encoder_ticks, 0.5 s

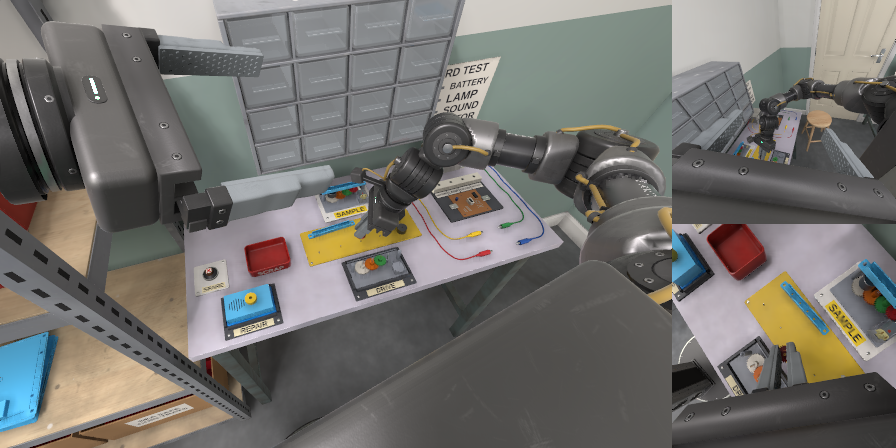R joints 53 58 -65 111 -63 -15 -106, 488 -292 71, 25 37 -90, 84 -55 1, 9. L joints 103 20 -57 140 -53 -16 -59, 321 -92 525, 11 -95 -30, -96 -3 -27, 110. Torso joints 725. Camera 117 -35 661, 55 -29 -78, -46 -89 0
2654,2707,1310,3315,1327,1880,843,9,3218,2270,1404,3640,1450,1870,1372,110,725

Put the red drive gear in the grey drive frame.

2596,2819,1311,3384,1366,1957,693,0,3217,2271,1404,3640,1451,1871,1371,110,725
